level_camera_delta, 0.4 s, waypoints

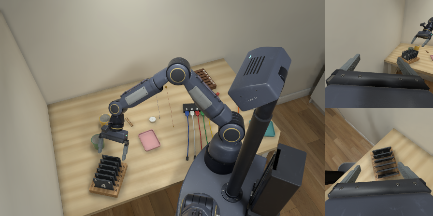R -247 1138 690, -18 81 -56, -94 3 34, 110. L -152 1041 165, -81 7 59, 59 16 79, 110. Base. Camera 1320, -1 76 64, 100 1 0

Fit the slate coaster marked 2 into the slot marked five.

R468549483512484500500 L500500500500500500500 B500500500
